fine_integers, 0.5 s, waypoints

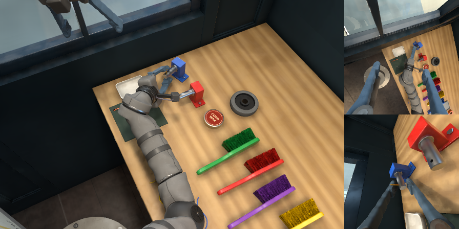R 718 1 52, 89 15 -42, -31 -49 -82, 29. L 539 101 358, 30 -7 -95, 46 -86 21, 124. Camera 189 -341 851, 43 25 -86, 53 -84 2
71760,83,5228,-19625,10221,-11246,2890,53916,10143,35770,28629,7597,4124,12400

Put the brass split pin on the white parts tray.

71760,-1557,6186,-23428,6572,-12344,2836,53911,10053,35777,28634,7595,4128,12400
